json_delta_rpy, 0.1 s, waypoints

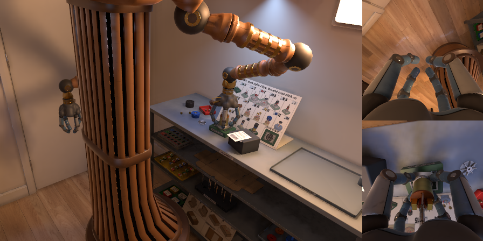R 493 -126 859, -1 -1 -100, 78 63 -1, 59, tips 0 -39 178, 39 0 178, 0 39 178, -39 0 178. L -115 559 702, 0 0 -100, 99 17 0, 30, tips 0 25 179, 24 0 179, 0 -25 179, -25 0 179. Base. Camera -652 -1023 1589, 60 66 -45, 76 -65 5

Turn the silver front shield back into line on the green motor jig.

{"right": {"position": {"x": 0.3, "y": 0.0, "z": -2.0}, "grip": 0.28, "thumb": {"thumb_x": 0.0, "thumb_y": -0.8, "thumb_z": 0.4}, "index": {"index_x": 0.3, "index_y": 0.0, "index_z": 0.6}, "middle": {"middle_x": 0.0, "middle_y": -0.6, "middle_z": -0.3}, "ring": {"ring_x": -0.9, "ring_y": 0.0, "ring_z": 0.6}}, "left": {"position": {"x": 0.0, "y": -0.7, "z": 0.5}, "thumb": {"thumb_x": 0.0, "thumb_y": -0.4, "thumb_z": 0.8}, "index": {"index_x": 0.1, "index_y": 0.0, "index_z": 0.4}, "middle": {"middle_x": 0.0, "middle_y": 0.4, "middle_z": 0.2}, "ring": {"ring_x": 0.4, "ring_y": 0.0, "ring_z": 0.2}}, "base": {"forward": 0.5, "left": 0.6, "turn_left": 0.0}}
